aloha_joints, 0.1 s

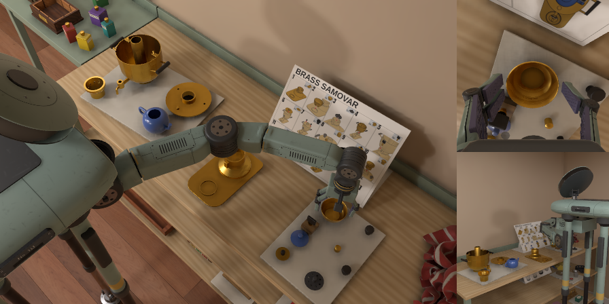R joints 20 94 91 49 86 92 87, 709 -481 56, 0 0 -100, 40 -92 0, 91. Torso joints 603. Base. Camera -11 -709 1311, 42 40 -81, 68 -74 -1
[0.350, 1.648, 1.595, 0.864, 1.493, 1.605, 1.514, 0.76, 0.603, 0.000, 0.000, 0.000]

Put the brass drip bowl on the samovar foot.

[0.346, 1.625, 1.605, 0.871, 1.503, 1.580, 1.510, 0.76, 0.603, 0.000, 0.000, 0.000]
